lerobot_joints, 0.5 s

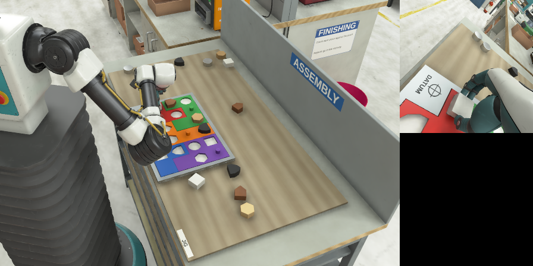R joints -17 40 124 46 -64 -12, 359 -290 58, 0 1 -100, 84 54 1, 35, tips 15 22 124, 24 72 125, 6 71 125, -10 42 56, -22 42 51. Torso joints 449. Base. Camera -797 -688 1021, 72 14 -68, 19 -98 0
{"j1.pos": -16.5, "j2.pos": 40.2, "j3.pos": 124.4, "j4.pos": 46.4, "j5.pos": -63.8, "j6.pos": -12.1, "grip.pos": 36, "thumb_x.pos": 15.0, "thumb_y.pos": 21.9, "thumb_z.pos": 124.0, "index_x.pos": 23.6, "index_y.pos": 71.7, "index_z.pos": 125.1, "middle_x.pos": 6.2, "middle_y.pos": 71.3, "middle_z.pos": 125.2, "ring_x.pos": -10.1, "ring_y.pos": 42.4, "ring_z.pos": 56.1, "little_x.pos": -21.9, "little_y.pos": 41.8, "little_z.pos": 51.0, "t1.pos": 449.1, "forward.pos": 0.0, "left.pos": 0.0, "turn_left.pos": 0.0}

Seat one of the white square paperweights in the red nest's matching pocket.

{"j1.pos": -15.9, "j2.pos": 39.7, "j3.pos": 123.8, "j4.pos": 46.4, "j5.pos": -64.0, "j6.pos": -12.6, "grip.pos": 21, "thumb_x.pos": 16.3, "thumb_y.pos": 35.4, "thumb_z.pos": 121.2, "index_x.pos": 23.4, "index_y.pos": 65.9, "index_z.pos": 124.0, "middle_x.pos": 6.0, "middle_y.pos": 64.3, "middle_z.pos": 123.2, "ring_x.pos": -10.6, "ring_y.pos": 41.9, "ring_z.pos": 56.7, "little_x.pos": -21.5, "little_y.pos": 41.8, "little_z.pos": 50.9, "t1.pos": 449.1, "forward.pos": 0.0, "left.pos": 0.0, "turn_left.pos": 0.0}
